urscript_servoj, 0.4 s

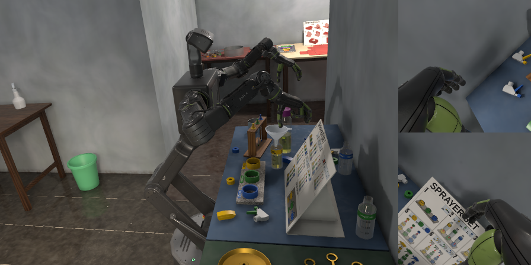R joints 111 75 -85 120 83 -73 36, 450 -286 1117, 11 2 -99, 97 21 11, 82, tips 15 -2 124, 24 95 125, 7 96 125, -10 40 66, -21 40 59. L joints 70 68 -36 120 76 -89 32, 452 291 1118, 11 -2 -99, -97 21 -11, 91, tips 15 7 124, 21 -100 125, 4 -99 125, -12 -100 121, -28 -99 105. Torso joints 404. Base. Camera 392 -1496 1642, -23 88 -41, 97 20 -11
servoj([1.9357, 1.3110, -1.4799, 2.1004, 1.4504, -1.2806, 0.6228]) # right
rq_move(36) # right
set_thumb([0.015, -0.002, 0.124]) # right
set_index([0.024, 0.095, 0.125]) # right
set_middle([0.007, 0.096, 0.125]) # right
set_ring([-0.010, 0.040, 0.066]) # right
set_little([-0.021, 0.040, 0.059]) # right
servoj([1.2161, 1.1800, -0.6196, 2.0897, 1.3223, -1.5510, 0.5619]) # left
rq_move(13) # left
set_thumb([0.015, 0.007, 0.124]) # left
set_index([0.021, -0.100, 0.125]) # left
set_middle([0.004, -0.099, 0.125]) # left
set_ring([-0.012, -0.100, 0.121]) # left
set_little([-0.028, -0.099, 0.105]) # left
set_torso([0.404])
set_base([0.000, 0.000, 0.0000])

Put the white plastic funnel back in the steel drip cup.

servoj([1.9279, 1.3170, -1.4851, 2.1079, 1.4420, -1.2706, 0.6259]) # right
set_index([0.024, 0.096, 0.125]) # right
servoj([1.2371, 1.1099, -0.6548, 2.0563, 1.3438, -1.5480, 0.5064]) # left
rq_move(14) # left
set_thumb([0.015, 0.006, 0.124]) # left
set_torso([0.407])
set_base([0.000, 0.000, -0.0001])
